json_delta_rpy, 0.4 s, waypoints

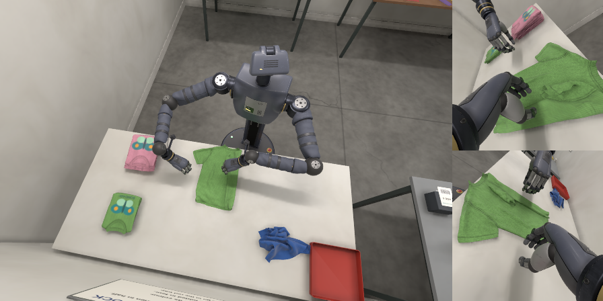R 540 -281 106, 0 0 -100, 1 100 0, 29, tips 15 25 125, 21 69 125, 4 69 125, -12 70 122, -28 72 110. L 439 -18 101, 0 0 -100, -40 92 0, 35, tips 15 -22 124, 21 -72 125, 4 -72 126, -13 -72 122, -28 -74 109. Base. Camera 857 113 1298, -39 -15 -91, -37 93 1

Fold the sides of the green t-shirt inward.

{"right": {"position": {"x": 99.9, "y": 42.1, "z": -10.8}, "rotation": {"roll": 0.0, "pitch": -0.3, "yaw": -5.7}, "grip": 0.31, "thumb": {"thumb_x": 0.1, "thumb_y": -0.1, "thumb_z": 0.4}, "index": {"index_x": 0.1, "index_y": 0.2, "index_z": 0.0}, "middle": {"middle_x": 0.0, "middle_y": 0.6, "middle_z": -0.4}, "ring": {"ring_x": 0.0, "ring_y": 0.4, "ring_z": 0.1}, "little": {"little_x": 0.1, "little_y": -0.2, "little_z": 0.0}}, "left": {"position": {"x": -47.8, "y": -117.7, "z": -8.5}, "rotation": {"roll": 0.3, "pitch": 0.2, "yaw": 2.1}, "thumb": {"thumb_x": 0.1, "thumb_y": 0.3, "thumb_z": 0.0}, "index": {"index_x": 0.0, "index_y": 0.4, "index_z": 0.0}, "middle": {"middle_x": 0.0, "middle_y": -0.1, "middle_z": 0.0}, "ring": {"ring_x": 0.0, "ring_y": 0.4, "ring_z": 0.0}, "little": {"little_x": 0.0, "little_y": -0.2, "little_z": 0.0}}, "base": {"forward": -0.2, "left": 0.0, "turn_left": 0.0}}
